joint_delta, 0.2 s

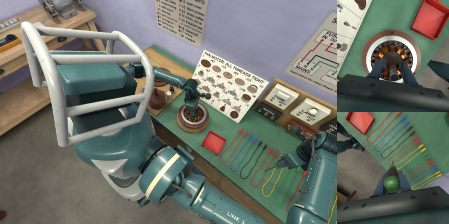R joints 118 83 -111 92 -86 97 -54, 401 -508 272, 0 0 -100, 89 -46 0, 29. L joints 71 13 -86 88 -109 76 2, 452 -44 104, 6 -20 -98, -95 -31 0, 46. Torso joints 449. Base. Camera -10 -288 928, 36 37 -85, 67 -74 -3

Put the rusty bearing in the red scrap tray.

R500500500500500500500472 L500500500500500500500482 B500500500
